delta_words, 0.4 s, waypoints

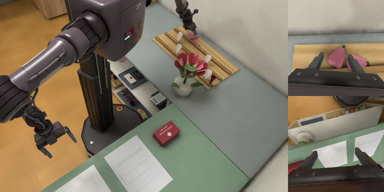R -292 922 367, 36 91 -22, 82 -19 54, 110. L 457 1012 1380, 49 84 23, 49 -5 -87, 71. Base. Camera 1822, 6 81 59, 100 -8 0

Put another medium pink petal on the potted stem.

R down 1 away 1 L right 8 down 33 away 3 tipaway 1 B500500500
